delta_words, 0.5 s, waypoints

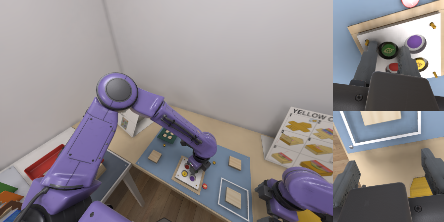R 350 530 90, 0 100 0, 47 0 88, 94. L 141 563 235, 0 100 0, -81 0 -58, 33. Base. Camera 590, 0 64 77, 100 0 0

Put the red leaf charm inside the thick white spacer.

R right 0 L right 19 up 30 near 38 ccw 16 B500500500
